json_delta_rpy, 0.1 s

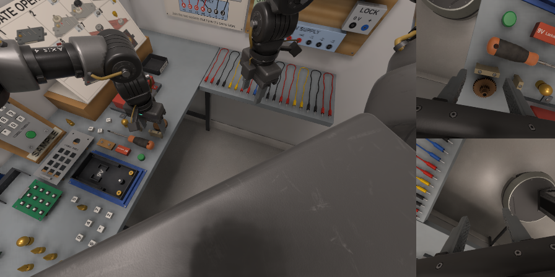R 400 -321 973, 0 0 -100, -100 0 0, 57. L 498 -6 854, 0 0 -100, 67 75 0, 63. Base. Camera 109 -29 1388, 43 -21 -88, -44 -90 0

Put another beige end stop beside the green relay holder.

{"left": {"position": {"x": 2.0, "y": -0.5, "z": -6.6}, "rotation": {"roll": 0.0, "pitch": 0.0, "yaw": 0.3}}}
